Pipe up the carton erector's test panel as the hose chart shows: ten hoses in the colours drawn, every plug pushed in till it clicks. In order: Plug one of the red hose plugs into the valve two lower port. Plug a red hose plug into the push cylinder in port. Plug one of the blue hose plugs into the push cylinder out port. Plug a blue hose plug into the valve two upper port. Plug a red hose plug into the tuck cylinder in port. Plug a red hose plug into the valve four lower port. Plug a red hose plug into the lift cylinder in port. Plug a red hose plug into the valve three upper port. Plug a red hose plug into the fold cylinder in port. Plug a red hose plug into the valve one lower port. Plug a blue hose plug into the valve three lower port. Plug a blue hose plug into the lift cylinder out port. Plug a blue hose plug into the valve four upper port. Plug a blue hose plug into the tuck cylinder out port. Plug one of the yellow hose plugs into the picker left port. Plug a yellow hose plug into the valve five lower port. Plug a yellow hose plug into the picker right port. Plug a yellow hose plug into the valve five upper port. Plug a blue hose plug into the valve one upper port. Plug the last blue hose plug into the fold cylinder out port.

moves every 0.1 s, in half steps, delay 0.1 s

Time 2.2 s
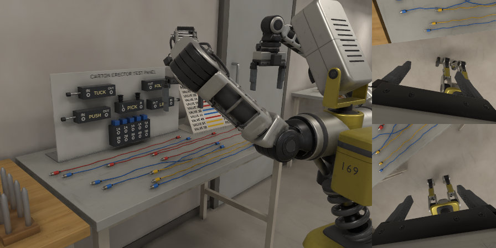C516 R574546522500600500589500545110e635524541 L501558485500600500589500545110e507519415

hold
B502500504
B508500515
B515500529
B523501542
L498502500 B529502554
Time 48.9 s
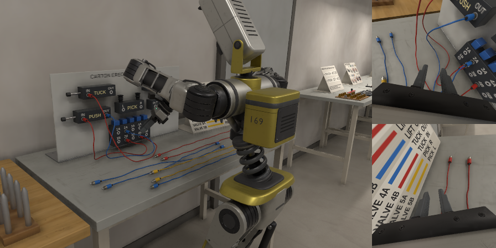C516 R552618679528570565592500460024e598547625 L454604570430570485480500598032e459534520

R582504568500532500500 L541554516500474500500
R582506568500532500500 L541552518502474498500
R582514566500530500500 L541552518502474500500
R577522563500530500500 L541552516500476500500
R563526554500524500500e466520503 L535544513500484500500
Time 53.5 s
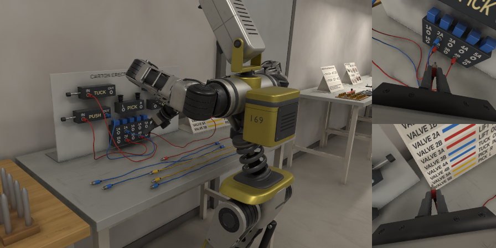C516 R520596654473569567593500538013e605539623 L455610591434570528540501592012e461535522

R426474449500464500500 L478498522502528500500
R424474455500464502500 L476502524500528500500
R418476474502464502500e464486503 L474506526500528500500
R416482498500468500500e456486502 L474510526500526500500
R428488520500478500500e458490500 L471514528500518500500
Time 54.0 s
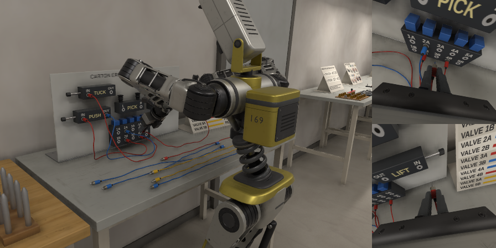C516 R498590643452569554575500567013e596536624 L448610597444570545563500577012e456534516

R449496532500488502500e466494499 L473516528500510500500
R474500526e482500500 L484510517
hold
hold
hold
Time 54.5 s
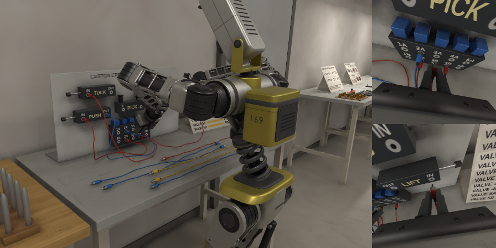C516 R489589648447569550569500573013e588534624 L444613602447570549568501573012e455537516

hold
hold
hold
R502500500
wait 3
R491500507500498498500 L491498509
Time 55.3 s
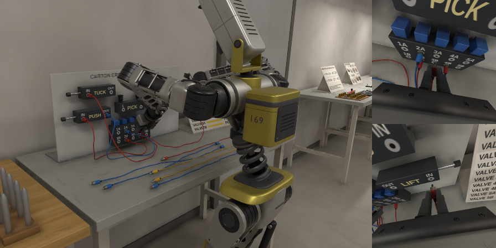C516 R489589648447569550569500572013e588534624 L444613602447570549568501573012e455537516

R483500514500496498500 L482498518502500500500
R480500518 L478500520
R480500518 L480500518
R480500516 L480498518
R478500520 L476500522
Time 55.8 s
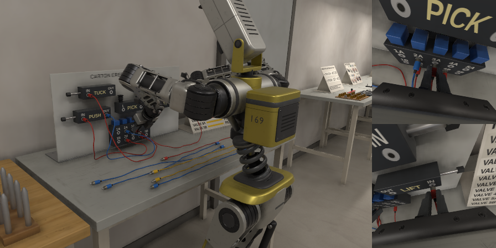C516 R485589651447570549568500573013e585535624 L440613605447570549568500573012e456539517

L478500520502502502500
hold
R489500511
hold
R491500509 L487500513
R498500502 L495500506
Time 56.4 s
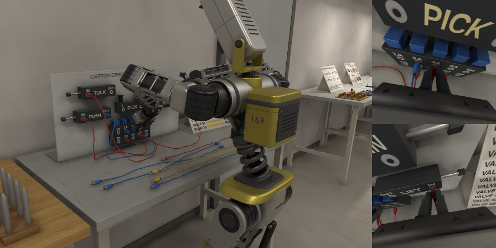C516 R484589652448570549568500573013e582535624 L439613606448570548569500573012e456539518

R505500494 L502500496
R507500495500500502500 L504500496
hold
R505500494
hold
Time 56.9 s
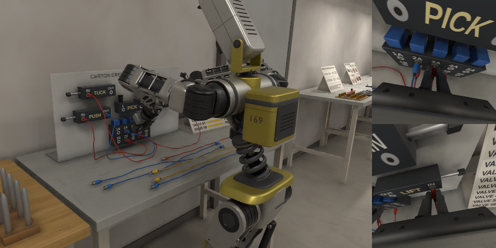C516 R484589652447569549568500573013e584535624 L439613606447569550569500573012e456539518

R505500494498500498511 L502500496500500500511
hold
R504498496500500500500
hold
L500500500
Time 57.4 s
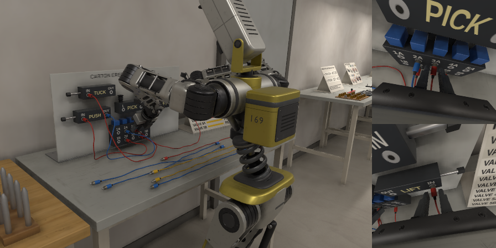C516 R485589651447569549568500573024e584535624 L439613606447569550569500573023e456539517

hold
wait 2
R520480482e520486498 L515494485500500500508
R543462464500502500500e543478496 L531488471500498500500
R566456462500512500500e555482495 L542484460500492500500
R581466471500524500500e555486493 L544488456500486500500
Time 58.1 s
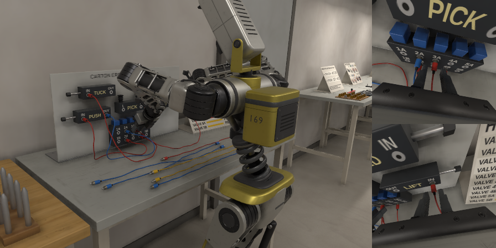C516 R489584648447569549568500573024e589533623 L443611603447569549568500573031e455537516

R589490494500532498500 L537494463500480500500
R593512516498538498500 L531498471498474500500
R589530534498538500500 L528504474498472500500
R585538542500538500500 L526506474500472500500
R581540541500538498500e530518497 L524508474500472500500
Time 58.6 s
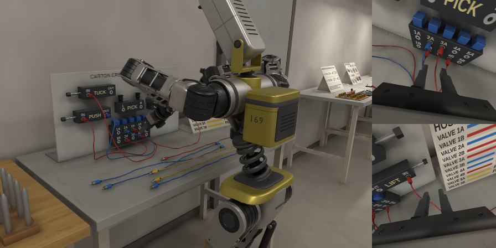C516 R513583648464569562587500550024e604534622 L453610593438569538552500585031e457534518

R581540541500538498500e531512495 L524510474498472498500
R580540543500538500500 L524512476498474498500
R580538543498538500500 L524514478500474500500
R581538541498536500500 L522514478500472500500
R581540541500536500500 L524514476500472500500
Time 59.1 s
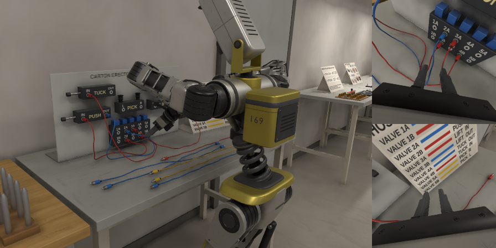C516 R536594660489570570599500516024e612539621 L460613586431570520528500596031e462537524

R581540541500538498500 L524514476500472500500
R581538541500538498500 L522516476500472500500
R581538539500536500500 L522516476500474500500
R581540539500536500500 L524514478500474500500
R581540539500536500500 L524516478498472498500
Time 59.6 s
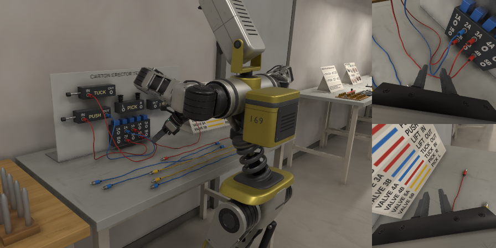C516 R558605672514570570598500480024e618545619 L466617579428570502502500600031e467543529

R581538541500538500500 L522516478500472498500
R579538541500538500500 L524516476500474500500
R577540539498536500500 L524516476500474500500
R579540539498536500500 L524516478500474500500
R577540537500534500500e485508507 L522516478500474500500
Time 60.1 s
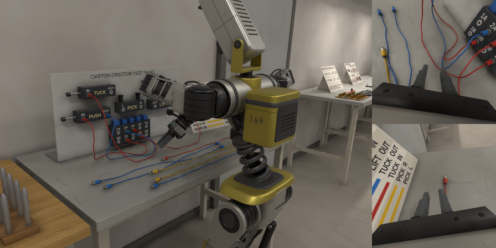C516 R580616683537571560585500447024e618549619 L473621573431570483476500597031e471549532

R567536532500528500500e483506507 L524516478500480500500
R554530527500520500500e486510505 L522514480500486500500
R531516515500510500500e496504502 L513510487500492500500
R510504505
hold
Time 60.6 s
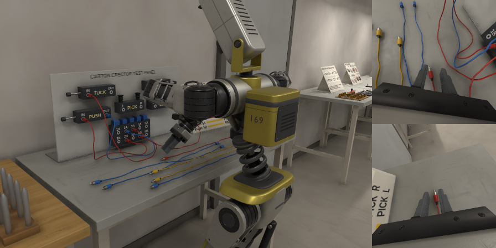C516 R597625691550571549570500429024e615551621 L478625568435570472460500592031e474553534

hold
hold
hold
R496520498 L498520498
R494540495500498500500e492522501 L496540496
R496544498e494524499 L498542498
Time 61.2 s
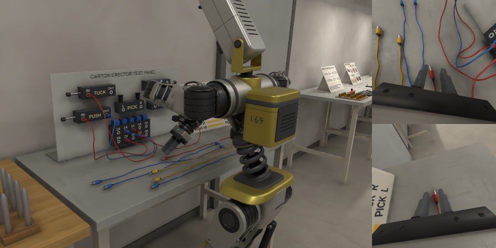C516 R596628691550571550571500429024e614551621 L478628567435570472460500592031e474554534

R500534500e488514503 L500532500
R500518500 L500518500
L500508500
hold
hold
R500502500500498500477 L500502500500500498469
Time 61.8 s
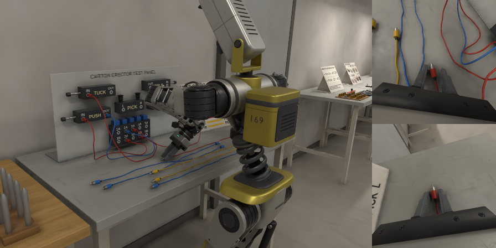C516 R596634691550571550571500430024e612555622 L478634567434570472460500592031e475559534

hold
hold
hold
hold
hold
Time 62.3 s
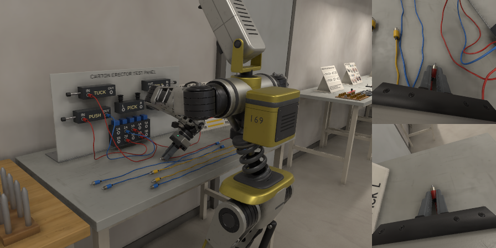C516 R596634691549571551572500430012e612555621 L478634567435570472460500592013e475559534

R493472493500496500500 L498482498498504500500
R481442484500488500500 L494462495496510500500
R460424474500478500500 L491450491496516498500
R443424465500468500500 L487450485494522497500
R429432459500466500500 L484456480492526499500
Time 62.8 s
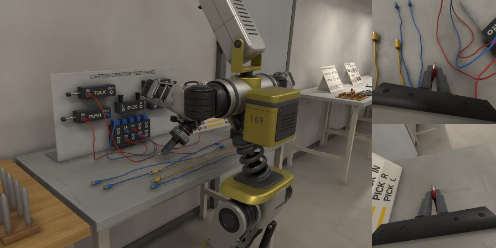C516 R590621686542571556580500440012e619551619 L477625566433571477469502595013e472553533

R422442457500466500500 L478464474490526499500
R418448456500466500500 L473474469490526499500
R416450454500464500500 L467482469492526499500
R414450454500464500500e490484503 L460490480492526499500
R414452454500466500500e485480507 L452494496492526499500
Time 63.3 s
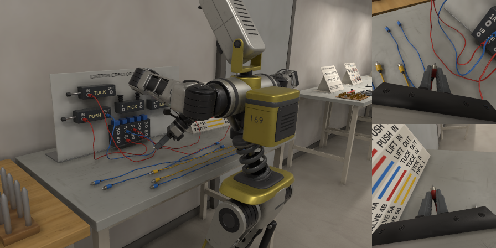C516 R567605674521571568596500471012e623549617 L469618558429570489495510599013e463542525

R412452454500464500500 L451496512492526501500
R414452452500464500500 L454498522492526501500
R414452452500466500500 L457500528492526501500
R414452454500466500500 L457502530492526501500
R412450454500464500500e467472511 L457502532494526501500
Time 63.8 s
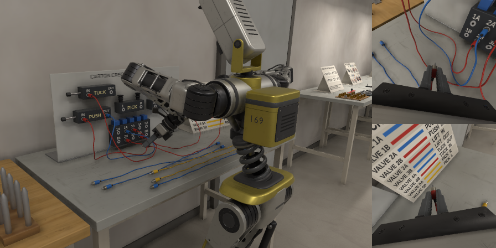C516 R543592660497571571600500504012e617544619 L457617563428569501519519596013e457538519

R412450452500464500500 L459502532494526503500
R414450452500464500500 L461502533494526503500
R414452452498464502500 L461504535494526503500
R412452452498464502500 L461506535494526503500e485510485
R412450452500464500500 L461506533494526503500e482522482
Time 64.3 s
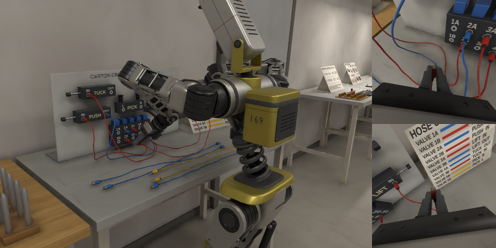C516 R519578647473571565593500538012e606537622 L445618572427567515542526587013e455536516

R412450454500464500500 L461508533494528503500
R411452460500464500500e450470499 L463512535494528503500
R405458481500464502500e446474497 L463514537493526505500e487522489
R403468503500468502500 L460516539496522504500e487536489
R421482525500478500500 L465518535498516502500
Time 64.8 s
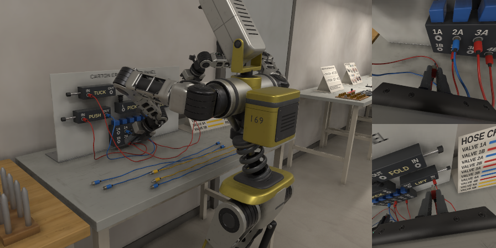C516 R494565637453571552575500567012e592530623 L434621582430566528561533572013e452541513

R447494535500488500500 L471516528500508502500
R474500526 L487508515
L496502504
R502500502
hold
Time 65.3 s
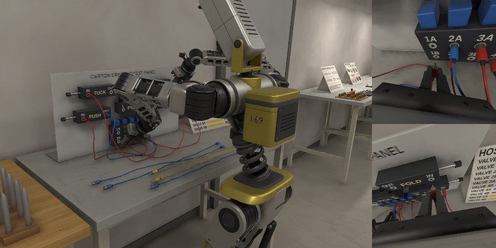C516 R483563642449571548569500573012e583529622 L429624587431566531564534569013e451546513

hold
hold
hold
hold
hold
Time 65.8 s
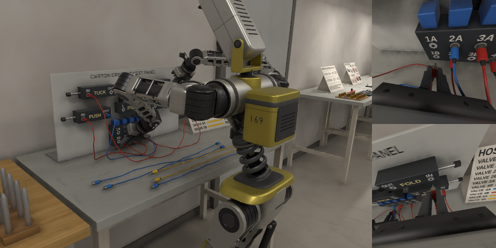C516 R484564643449571548569500572012e584529622 L429624587431566531564534569013e451546513

hold
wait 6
R489500507502498500500 L491500511
R481500514 L482500518498500498500
R478500518 L480500520
R478500518500500502500 L480500518
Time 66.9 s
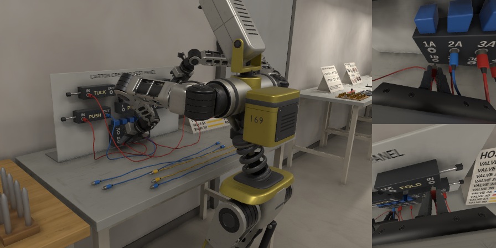C516 R481564645449571549568500573012e582530622 L426624589432566531564534568013e452546514

R480500518 L480500518
R478500520 L478500522
R480500518 L480500520502502502500
R482500516
hold
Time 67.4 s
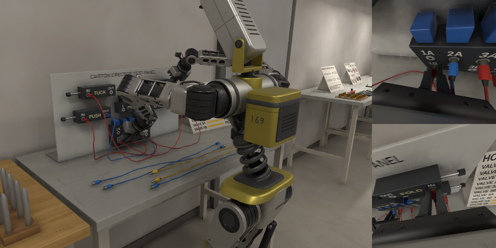C516 R479564647449572548569500573012e578530622 L424624591432567530564535568013e453548516

hold
hold
hold
hold
R496500504 L495500506
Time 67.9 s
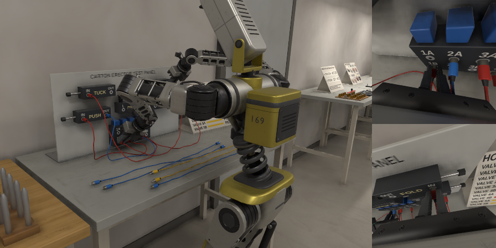C516 R479564647449572548569500573012e578530622 L424624592432567530564535568013e453548516

R502500498 L502500498
R504500496 L504500496
hold
hold
R504500496500500498512 L504500496500500500511
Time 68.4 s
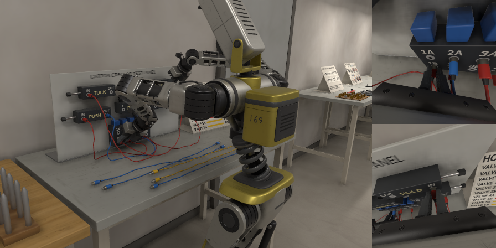C516 R479564647448570549568500573012e579531622 L424624591432566531564535568013e453547515

hold
R502498498500500500500 L502500498
hold
hold
hold
R511488489500500500503e510486497 L524494482
